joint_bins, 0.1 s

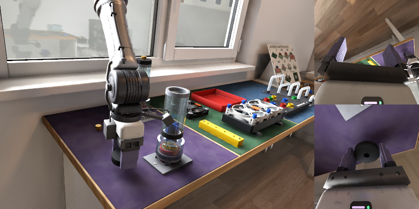R joints 8 25 -53 56 30 -45 -89, 290 -271 43, 0 0 -100, 86 51 0, 58. L joints 20 -5 -4 72 -3 -93 6, 522 165 284, 0 0 -100, 0 -100 0, 94. Torso joints 716. Base. Camera 752 -178 360, -93 -6 -36, -10 99 10

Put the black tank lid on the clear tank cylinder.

126 140 125 155 127 114 126 144 128 128 128 128 128 128 128 255 128 128 128 128
